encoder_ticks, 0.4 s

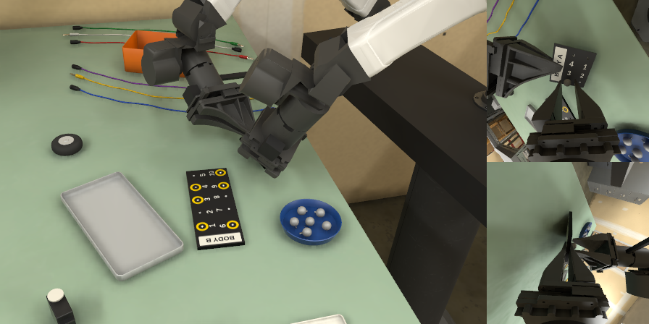R joints 12 53 73 50 30 -6, 450 -68 35, -15 85 -50, -25 46 85, 5. L joints 30 37 93 23 74 80, 453 -26 40, 25 -46 -85, -66 56 -50, 24. Camera 776 644 563, -32 -73 -60, -93 38 3
2186,2652,2884,2617,2392,1984,5,2385,2465,3102,2312,2887,2962,24

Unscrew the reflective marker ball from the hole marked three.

2186,2652,2884,2617,2392,1984,0,2409,2501,2990,2381,2902,2443,24
